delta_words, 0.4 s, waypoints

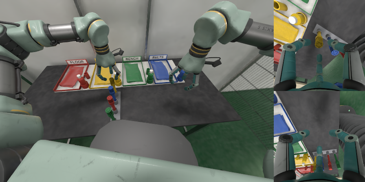R 215 325 307, 0 100 0, -59 0 -80, 62, tips 0 -39 146, 33 20 146, -34 19 146. L -151 364 391, 1 100 0, 91 0 -40, 53, tips 0 34 147, 30 -17 146, -30 -17 146. Base. Head 8 52. Camera 1384, 0 79 61, 100 0 0

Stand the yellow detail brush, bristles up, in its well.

R right 0 open 1t500500500i500500500m500500500 L down 63 open 1i500500500m500500500 B500500500
